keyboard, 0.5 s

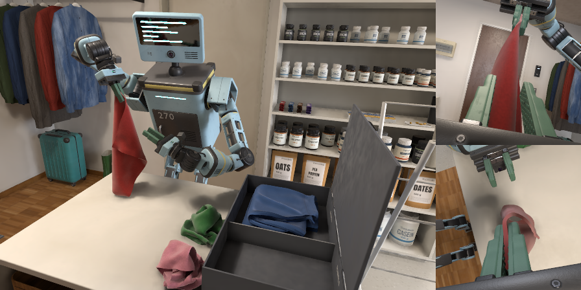R -380 237 1146, 44 88 -18, -38 0 -93, 3. L -270 362 1105, -84 -48 25, 29 -1 96, 30. Base. Camera 1467, 1 35 94, 100 -4 0

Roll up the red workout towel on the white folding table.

R> x3
